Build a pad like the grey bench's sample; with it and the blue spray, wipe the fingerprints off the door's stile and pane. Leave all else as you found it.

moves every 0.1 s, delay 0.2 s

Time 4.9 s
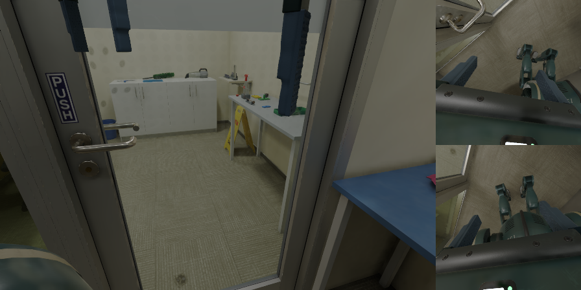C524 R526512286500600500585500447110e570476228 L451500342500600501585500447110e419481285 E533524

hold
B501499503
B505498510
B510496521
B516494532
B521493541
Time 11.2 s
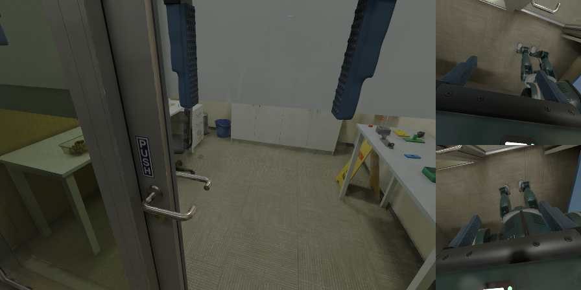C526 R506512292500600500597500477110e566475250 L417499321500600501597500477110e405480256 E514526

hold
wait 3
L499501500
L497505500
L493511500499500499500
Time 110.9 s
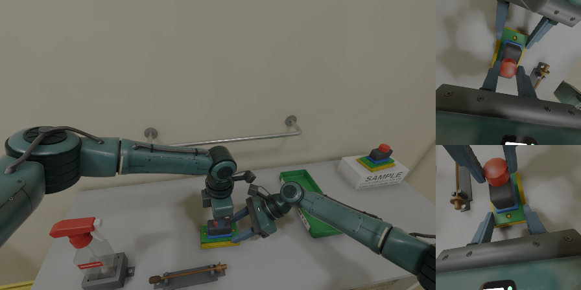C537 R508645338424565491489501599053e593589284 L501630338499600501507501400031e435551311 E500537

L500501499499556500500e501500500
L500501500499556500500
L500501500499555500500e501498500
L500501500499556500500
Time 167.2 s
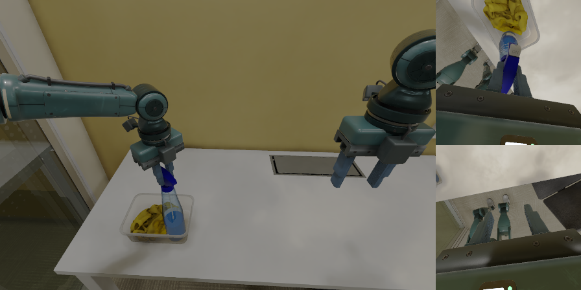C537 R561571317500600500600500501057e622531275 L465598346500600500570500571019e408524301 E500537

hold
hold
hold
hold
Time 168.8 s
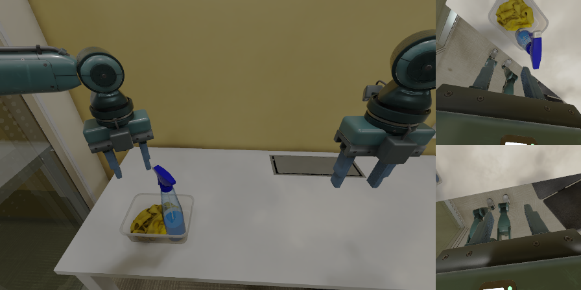C537 R561571317500600500600500501057e622531275 L451578333500600501593499537050e391517287 E500537

L481492482499516500500
L493498494
L499500500500501501500
hold
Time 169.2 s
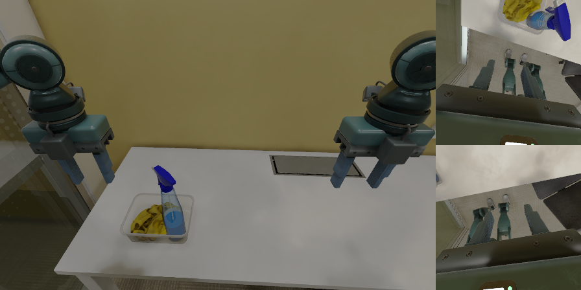C537 R561572317500600500600500501057e623531275 L439573321501600500600499501050e380520274 E500537

hold
hold
B497499498
B492497493
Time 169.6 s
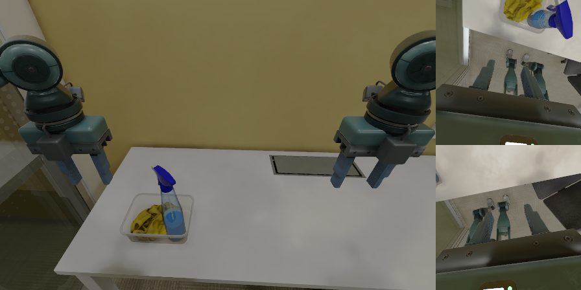C537 R561572317500600500600500501057e622531275 L439573321500600501600500500050e380520274 E500537

B486495488
B481494484
L501499499 B475492480
B470490475
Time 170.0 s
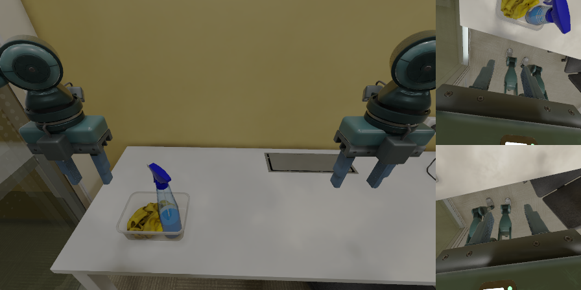C537 R561572317500600500600500501057e622531277 L439573321500600500600500500050e379520274 E500537

B465488470
B460487466
B455486463
B451484459
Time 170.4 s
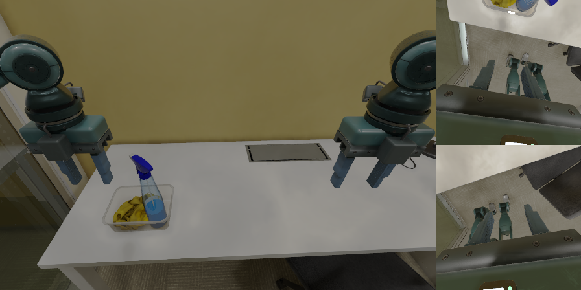C537 R561572317500600500600500501057e621531279 L439573321500600500600500501050e378520275 E500537

B448483456
B444483453
B441482450
B438481448
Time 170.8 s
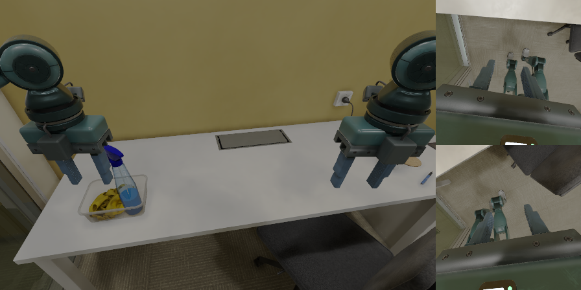C537 R561572317500600500600500501057e620531280 L439573321500600500600500501050e378520275 E500537

B436480446
B434480445
B432479443
B431479442
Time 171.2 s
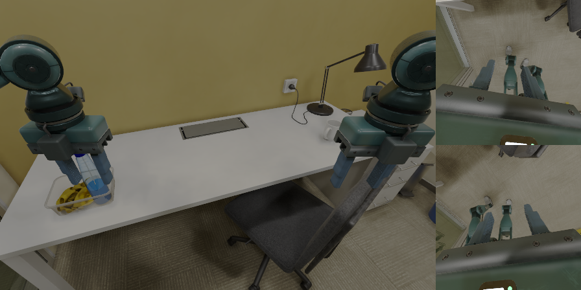C537 R561572317500600500600500501057e620531281 L439573321500600500600500501050e377520275 E500537

B430479442
B430479442
B430479442
B432480443
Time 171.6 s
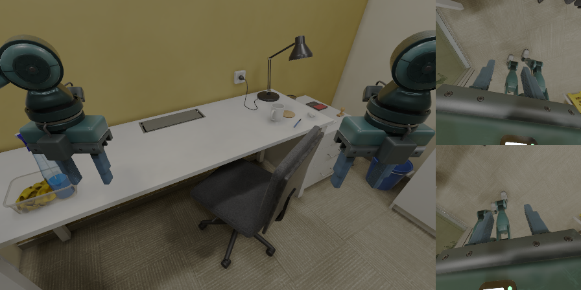C537 R561572317500600500600500501057e620531281 L439573321500600500600500501050e377520275 E500537

B433480444
B435480445
B437481447
B439482449
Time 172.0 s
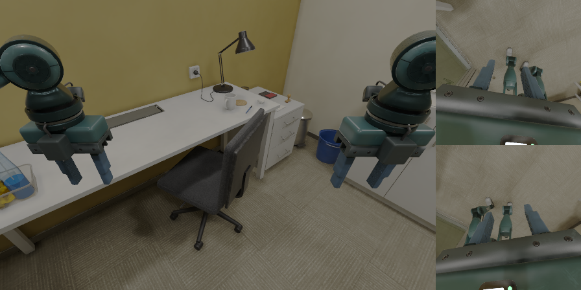C537 R561572317500600500600500501057e620531281 L439573321500600500600500501050e377520275 E500537

B442482452
B446483454
B450484458
B454485461
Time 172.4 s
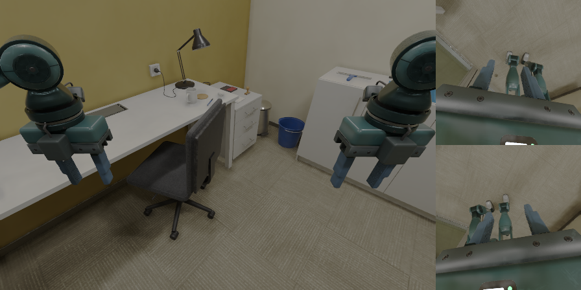C536 R561572317500600500600500501057e620531280 L439573321500600500600500501050e378520275 E500537

B459486465
B463488469
B468490473
B473491477
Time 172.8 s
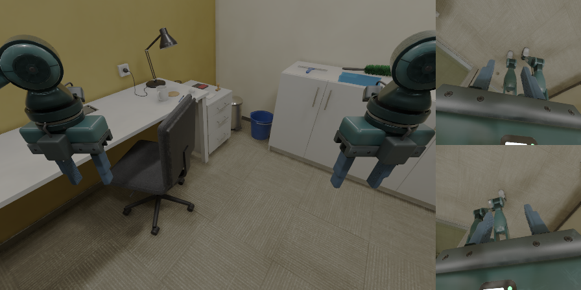C536 R561572317500600500600500501057e621531279 L439573321500600500600500501050e378520275 E500537

B478492481
B484494486
B490496491
B495498496
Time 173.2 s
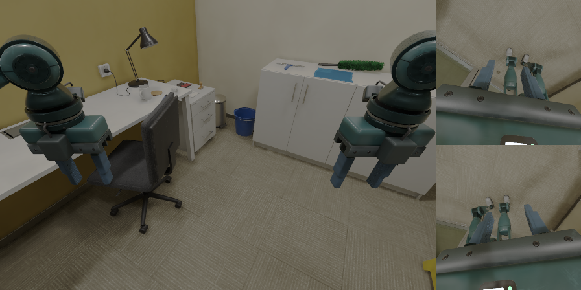C536 R561572317500600500600500501057e622531277 L439573321500600500600500501050e379520275 E500537

B500499497
B505498493
B509495485
B513492477
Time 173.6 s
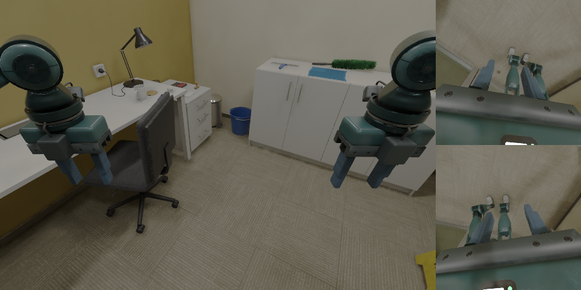C536 R561571317500600500600500501057e622531275 L439573321500600501600500501050e380520274 E500537

B516490470
B520488464
B524485457
B527483451
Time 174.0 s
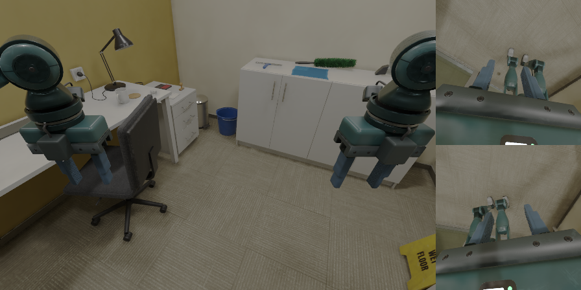C537 R561572317500600500600500501057e621531276 L439573321500600500600500501050e378520271 E500537

B530481445
B533479440
B535477435
B537475432
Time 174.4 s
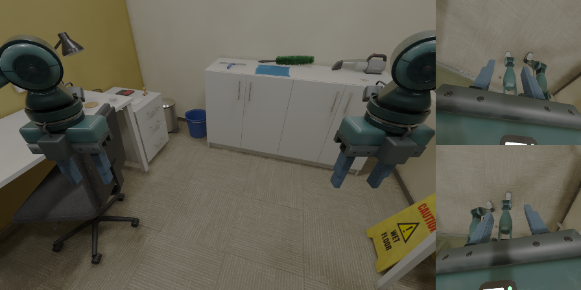C537 R562571317500600500600500501057e620531276 L439573321500600500600500501050e378520269 E500537

B540474427
B542472424
B542471421
B543471419
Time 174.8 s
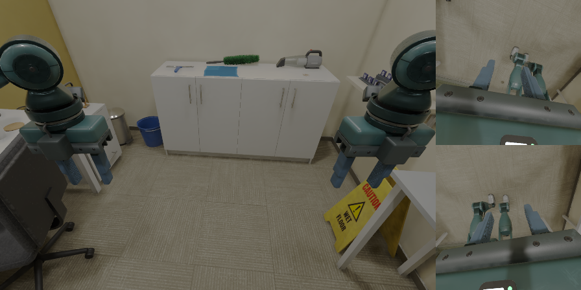C537 R562572317500600500600500501057e620531276 L439573321500600500600500501050e377520268 E500537

B544470417
B545470417
B546470417
B545470418
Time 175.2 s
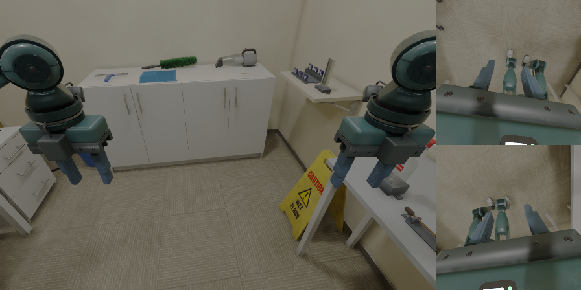C537 R562571317500600500600500501057e619531276 L439573321500600500600500501050e377520268 E500537

B544470418
B543471419
B542472423
B541473425
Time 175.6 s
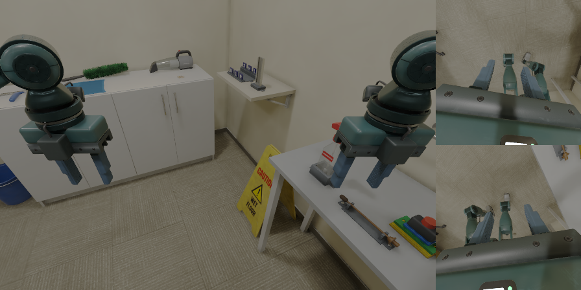C537 R561572317500600500600500501057e619531276 L439573321500600500600500501050e377520268 E500537

B539474429
B536476434
B533478438
B531480442
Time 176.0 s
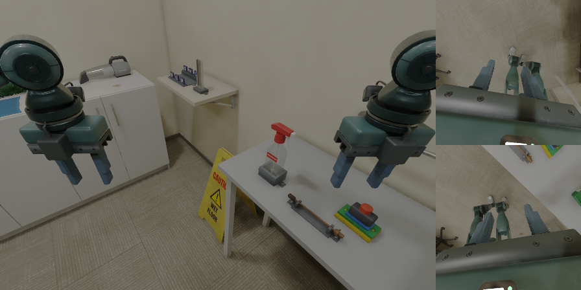C537 R561572317500600500600500501057e620531276 L439573321500600500600500501050e377519269 E500537

B528483449
B525485455
B522487461
B518489467
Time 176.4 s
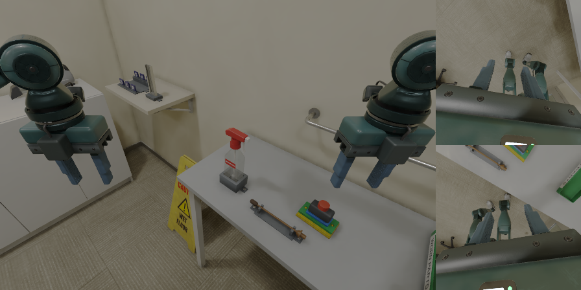C537 R561572317500600500600500501057e621531275 L439573321500600500600500501050e378520270 E500537

B514491474
B511493481
B507496489
hold
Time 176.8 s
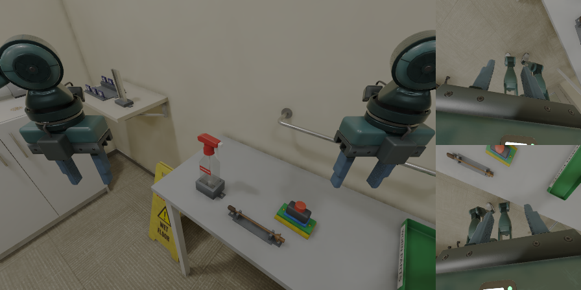C537 R561572317500600500600500501057e621531275 L439573321500600500600500501050e379520273 E500537

hold
hold
hold
hold
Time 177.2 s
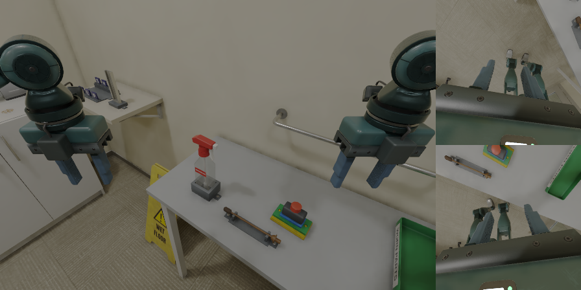C537 R561572317500600500600500501057e623531275 L439573321500600500600500501050e380520274 E500537

hold
hold
R499520514500489500500
R499541529500477500500
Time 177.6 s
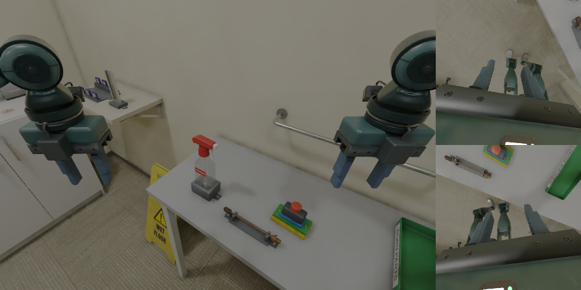C537 R561572317500600500600500501057e622531275 L439573321500600500600500501050e380520274 E500537

R499549536500473499500
R499548535501472499500
R499547534501472500500
R499548534501472500500e485514519
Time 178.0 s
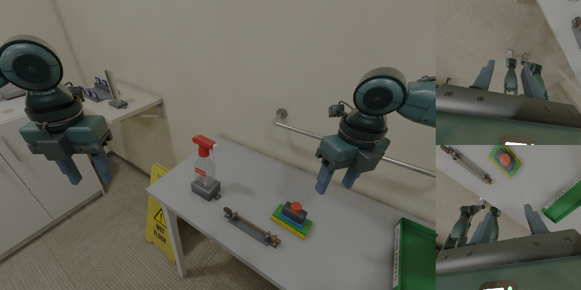C537 R561588329500600500595500532057e619536280 L439573321500600500600500501050e380520274 E500537

R499548535501473500500
R499547532501474499500
R499546523501482500500
R500541513501491500500
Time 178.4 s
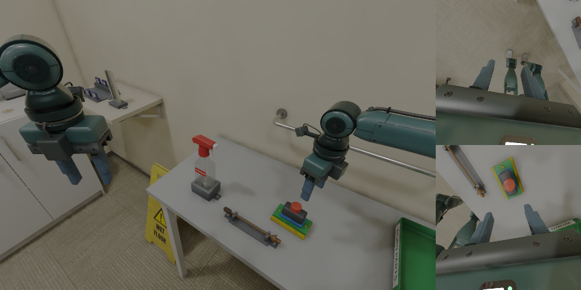C537 R560609344500600500574500567057e613543289 L439573321500600500600500501050e380520274 E500537

R500525505501496500500
R500508501
hold
R500500500
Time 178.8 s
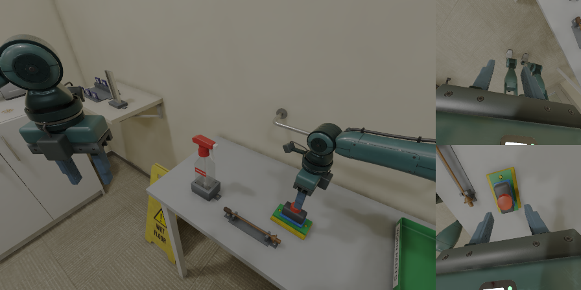C537 R560623349500600501564499576057e608551293 L439573321500600500600500501050e380520274 E500537

R499502500
R496511500
R493521499
R494527499500499499500
R497527500e493508504
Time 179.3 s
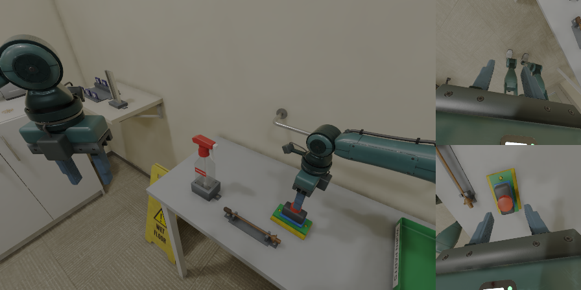C537 R559624349500600501565499576057e607552293 L439573321500600500600500501050e380520274 E500537

R499527500500500500500
R500524500
R500516500
hold
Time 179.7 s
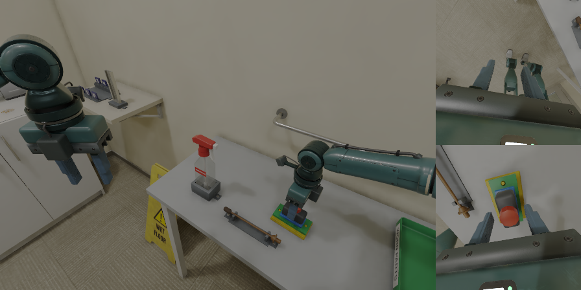C537 R557636349501600501564499577057e604556295 L439573321500600500600500501050e380520274 E500537

R501500500
R501499500500500500460
R500500500500500500460
R500500500500500500460
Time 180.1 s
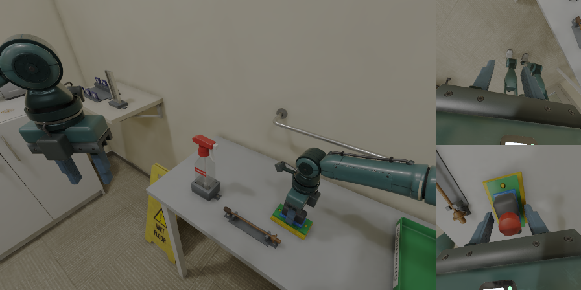C537 R557640349501600501564499577057e603558295 L439573321500600500600500501050e380519274 E500537

R500500500500500500460
R500500500500500500460
hold
hold
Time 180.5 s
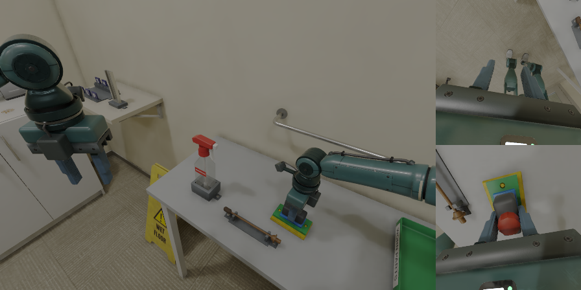C537 R557640349501600501564499577034e603558295 L439573321500600500600500501050e380520274 E500537

hold
R500480500
R500460499
R498449495500498500500
R497448489500496500500e512475494
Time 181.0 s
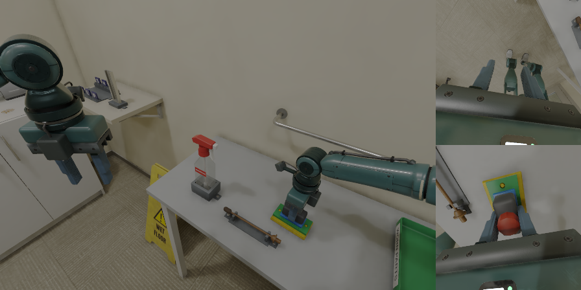C537 R557637348501600501564499577033e604557294 L439573321500600500600500501050e380519274 E500537

R496447483500494500500e514473491
R495446478499492501500
R494446476499491501500
R494446476499491500500
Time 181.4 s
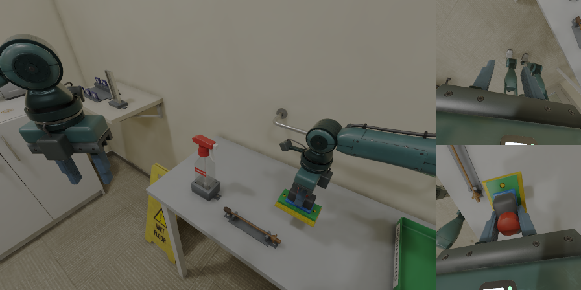C537 R557615344501600502560498580033e609546292 L439573321500600500600500501050e380519274 E500537

R494446476499492500500
R494445476499492500500
R495445475499491500500e505477492
R495449477499491501500e502478494
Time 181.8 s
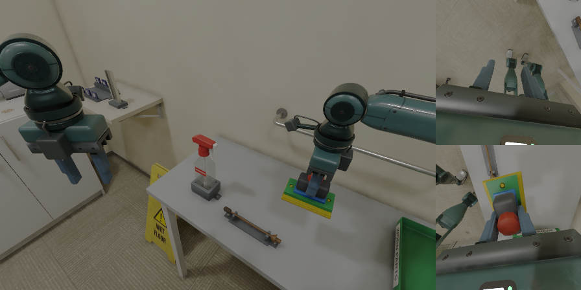C537 R554591334500600501549499587033e614538287 L439573321500600500600500501050e380519274 E500537

R496468486
R498489495499498500500
R500499500
hold
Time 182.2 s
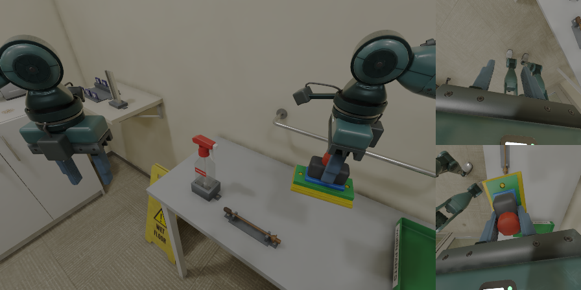C537 R553572325500600501539500592033e615530285 L439573321500600500600500501050e380520274 E500537

hold
hold
B500500499
B500499496
B499497492
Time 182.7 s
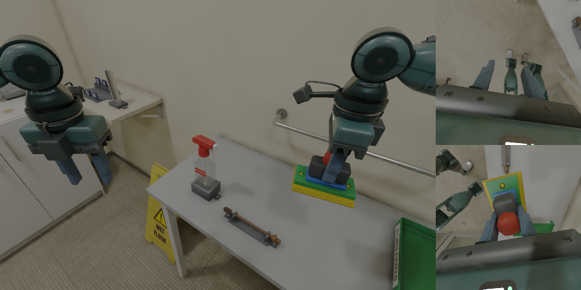C537 R553572325500600500538500592033e615530285 L439573321500600500600500501050e380520274 E500537

B498495487
B498493482
B498492478
B498491474
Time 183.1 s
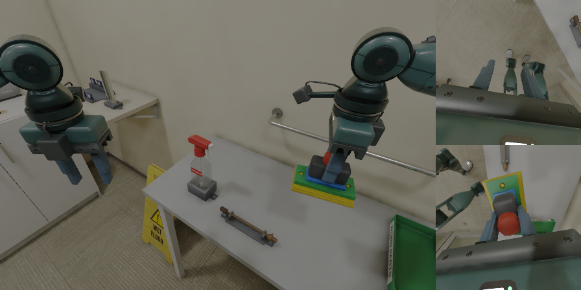C537 R553572325500600500538500592033e615530285 L439573321500600500600500501050e380520274 E500537

B497489469
B497487465
B496486461
B496485458
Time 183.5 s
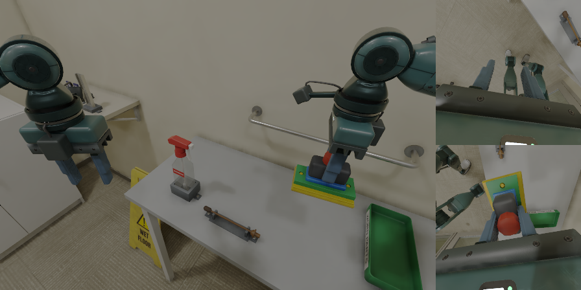C537 R553572324500600500538500592033e615530285 L439573321500600500600500501050e380520274 E500537

B495484454
B495482450
B494481446
B494480442
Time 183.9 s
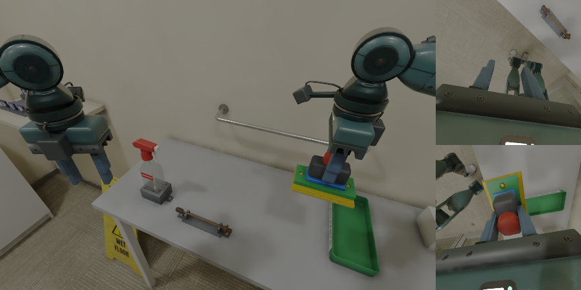C537 R553572325500600500538500592033e615530285 L439573321500600500600500501050e380520274 E500537

B493478439
B493477436
B493477434
B492476430
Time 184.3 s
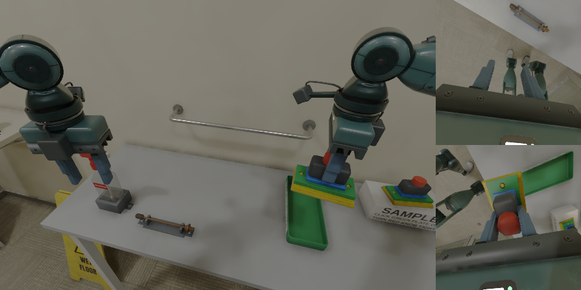C537 R553572324500600500538500592033e615530285 L439573321500600500600500501050e380520274 E500537

B492474428
B492473426
B492473424
B491473421
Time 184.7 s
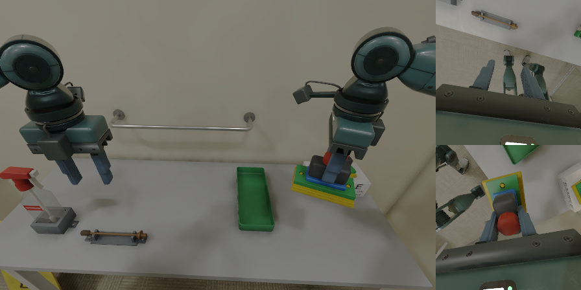C537 R553572324500600500538500592033e615530285 L439573321500600500600500501050e380520274 E500537

B491472419
B491471419
B490470417
B490470415
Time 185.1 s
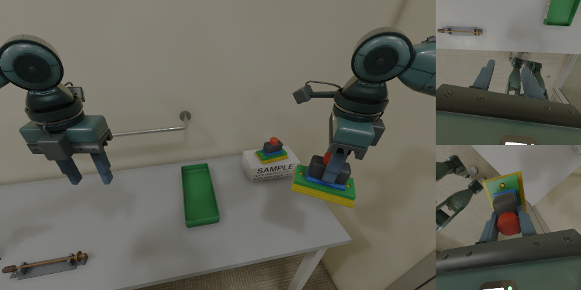C537 R553572325500600500538500592033e615530285 L439573321500600500600500501050e380520274 E500537

B490470415
B490470415
B490470414
B490470414
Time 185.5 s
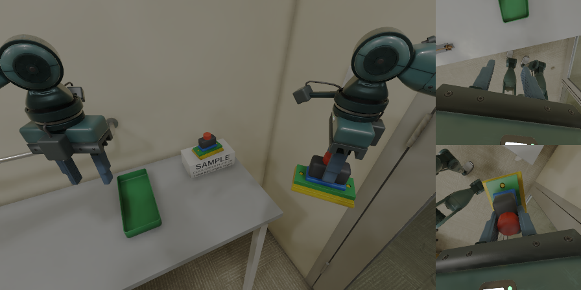C537 R553572325500600500538500592033e615530285 L439573321500600500600500501050e380520274 E500537

B490470414
B490470414
B490470415
B490470416
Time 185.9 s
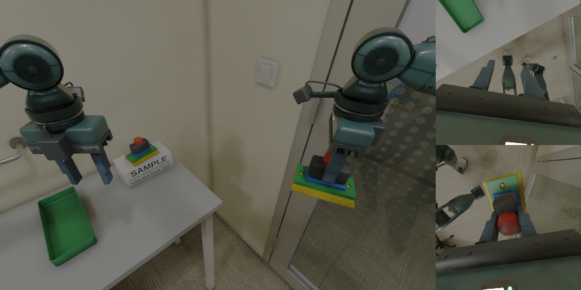C537 R553572324500600500538500592033e615530284 L439573321500600500600500501050e380520274 E500537

B491471417
B491471417
B491472419
B491472421
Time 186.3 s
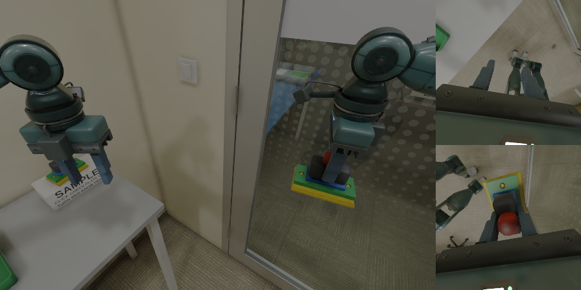C537 R553572325500600500538500592033e615530285 L439573321500600500600500501050e380520274 E500537

B491473423
B492474426
B492475427
B492475430
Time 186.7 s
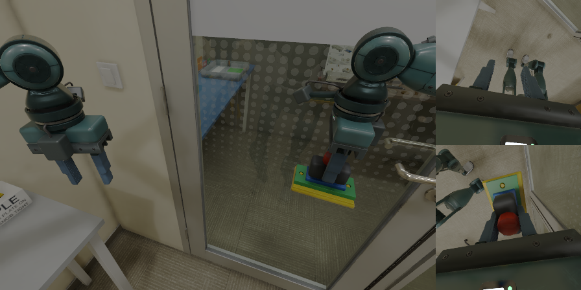C537 R553572325500600500538500592033e615530285 L439573321500600500600500501050e380520274 E500537

B492476432
B493477435
B494478438
B494479442
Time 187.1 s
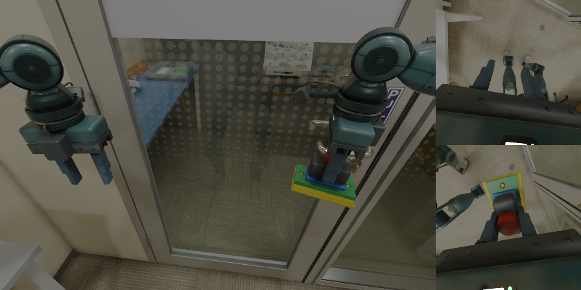C537 R553572325500600500538500592033e615530285 L439573321500600500600500501050e380520274 E500537

B494481445
B495482449
B495483452
B495484456
